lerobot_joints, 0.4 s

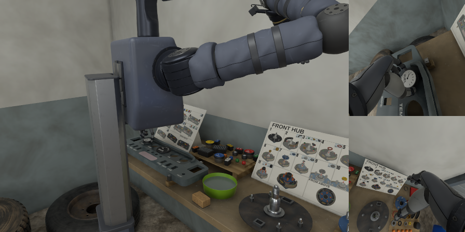R joints 110 47 -74 115 81 -97 66, 490 -165 1438, 0 0 -100, 100 0 0, 96, tips 15 -12 123, 21 106 124, 4 106 125, -13 107 122, -28 104 102. L joints -21 32 27 88 1 -90 101, 221 641 927, 0 1 -100, 54 -84 -1, 34, tips 15 -13 124, 15 -79 125, 6 -45 62, -10 -43 56, -22 -42 51. Torso joints 933. Base. Camera -215 -794 1492, 39 88 -27, 91 -41 -3
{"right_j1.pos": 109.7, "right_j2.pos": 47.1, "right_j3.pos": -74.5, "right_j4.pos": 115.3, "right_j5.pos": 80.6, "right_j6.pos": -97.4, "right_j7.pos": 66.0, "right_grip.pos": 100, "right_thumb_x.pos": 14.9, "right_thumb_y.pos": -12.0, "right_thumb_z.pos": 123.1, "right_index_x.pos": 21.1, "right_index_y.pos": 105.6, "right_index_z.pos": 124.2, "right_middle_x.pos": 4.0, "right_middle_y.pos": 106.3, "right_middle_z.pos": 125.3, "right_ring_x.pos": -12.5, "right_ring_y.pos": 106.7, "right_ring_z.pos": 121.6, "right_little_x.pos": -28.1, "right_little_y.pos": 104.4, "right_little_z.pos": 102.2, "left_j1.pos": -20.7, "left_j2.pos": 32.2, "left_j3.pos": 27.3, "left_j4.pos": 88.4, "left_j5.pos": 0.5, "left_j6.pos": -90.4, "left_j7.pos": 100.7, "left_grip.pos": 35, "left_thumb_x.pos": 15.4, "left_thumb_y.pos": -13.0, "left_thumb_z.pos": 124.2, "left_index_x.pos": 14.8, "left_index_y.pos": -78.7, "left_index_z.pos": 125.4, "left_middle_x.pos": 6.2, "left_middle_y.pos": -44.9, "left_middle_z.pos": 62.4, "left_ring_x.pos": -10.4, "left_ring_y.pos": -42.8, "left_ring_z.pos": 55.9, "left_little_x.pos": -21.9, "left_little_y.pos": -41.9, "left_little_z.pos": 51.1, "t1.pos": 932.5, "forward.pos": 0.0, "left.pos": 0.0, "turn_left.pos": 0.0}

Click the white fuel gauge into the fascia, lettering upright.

{"right_j1.pos": 109.7, "right_j2.pos": 47.1, "right_j3.pos": -74.5, "right_j4.pos": 115.3, "right_j5.pos": 80.5, "right_j6.pos": -97.4, "right_j7.pos": 66.0, "right_grip.pos": 100, "right_thumb_x.pos": 14.9, "right_thumb_y.pos": -12.0, "right_thumb_z.pos": 123.1, "right_index_x.pos": 21.1, "right_index_y.pos": 105.6, "right_index_z.pos": 124.3, "right_middle_x.pos": 3.9, "right_middle_y.pos": 106.3, "right_middle_z.pos": 125.3, "right_ring_x.pos": -12.6, "right_ring_y.pos": 106.7, "right_ring_z.pos": 121.6, "right_little_x.pos": -28.2, "right_little_y.pos": 104.3, "right_little_z.pos": 102.2, "left_j1.pos": -20.4, "left_j2.pos": 32.1, "left_j3.pos": 27.0, "left_j4.pos": 88.0, "left_j5.pos": 0.3, "left_j6.pos": -90.1, "left_j7.pos": 100.9, "left_grip.pos": 20, "left_thumb_x.pos": 16.1, "left_thumb_y.pos": -32.0, "left_thumb_z.pos": 121.2, "left_index_x.pos": 16.7, "left_index_y.pos": -60.6, "left_index_z.pos": 122.4, "left_middle_x.pos": 6.3, "left_middle_y.pos": -44.9, "left_middle_z.pos": 62.3, "left_ring_x.pos": -10.6, "left_ring_y.pos": -43.1, "left_ring_z.pos": 55.7, "left_little_x.pos": -21.5, "left_little_y.pos": -41.8, "left_little_z.pos": 51.0, "t1.pos": 932.6, "forward.pos": 0.0, "left.pos": 0.0, "turn_left.pos": 0.0}
